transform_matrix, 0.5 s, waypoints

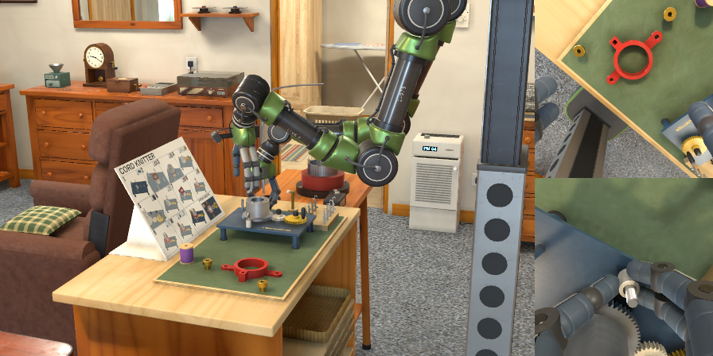R 592 -94 85, -5 -4 -100, -82 -57 7, 6, tips 0 -11 145, 12 11 146, -12 13 146. L 504 290 287, 0 0 -100, 64 -77 0, 106, tips 0 62 146, 12 -61 147, -12 -60 147. Base. Camera -162 1936 795, 33 -90 -28, -94 -34 -1
right matrix: 0.574 -0.817 -0.054 0.592 -0.819 -0.573 -0.044 -0.094 0.005 0.070 -0.998 0.085; gripper: 0.006; thumb: 0.000 -0.011 0.145; index: 0.012 0.011 0.146; middle: -0.012 0.013 0.146
left matrix: 0.766 0.643 0.000 0.504 0.643 -0.766 0.000 0.290 -0.001 0.000 -1.000 0.287; gripper: 0.106; thumb: 0.000 0.062 0.146; index: 0.012 -0.061 0.147; middle: -0.012 -0.060 0.147
base: 0.000 0.000 0.000

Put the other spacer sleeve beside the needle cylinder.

right matrix: 0.575 -0.817 -0.052 0.592 -0.818 -0.573 -0.043 -0.094 0.006 0.068 -0.998 0.079; gripper: 0.015; thumb: 0.000 -0.017 0.145; index: 0.012 0.016 0.146; middle: -0.012 0.018 0.146
left matrix: 0.766 0.643 0.000 0.504 0.643 -0.766 0.000 0.290 0.000 0.000 -1.000 0.286; index: 0.012 -0.061 0.146; middle: -0.012 -0.061 0.146
